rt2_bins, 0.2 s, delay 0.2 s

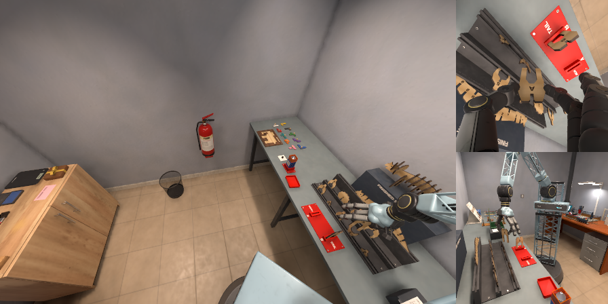R 636 -169 181, 18 6 -98, -4 100 5, 45, tips 0 -36 175, 30 98 175, 0 32 177, -30 94 176. Base. Camera 8 248 978, 59 39 -71, 55 -83 0

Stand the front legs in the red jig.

0 131 165 123 127 125 167 204 128 128 128 128 128 128 128 128 128 128 128 128 128 128 128
